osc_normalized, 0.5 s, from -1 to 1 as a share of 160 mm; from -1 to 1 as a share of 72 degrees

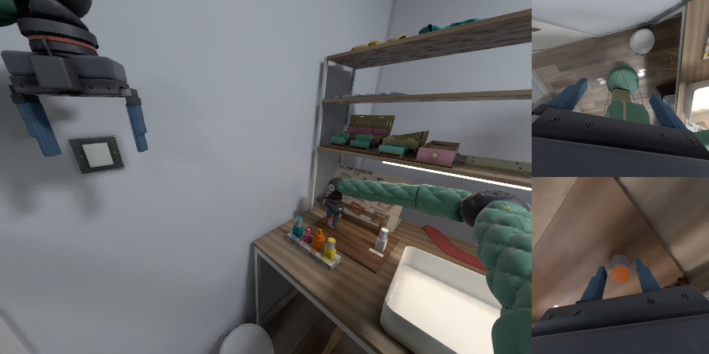R 847 -602 46, 0 0 -100, 99 -11 0, 50. L 498 152 563, 0 0 -100, 0 -100 0, 110. Base. Camera 152 -28 617, 90 -26 -36, -27 -96 0

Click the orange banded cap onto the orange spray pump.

[-0.005, 0.004, 0.003, 0.000, 0.000, 0.000, 0.48, -0.002, 0.002, 0.001, 0.000, 0.000, 0.000, -1.00, 0.000, 0.000, 0.000]
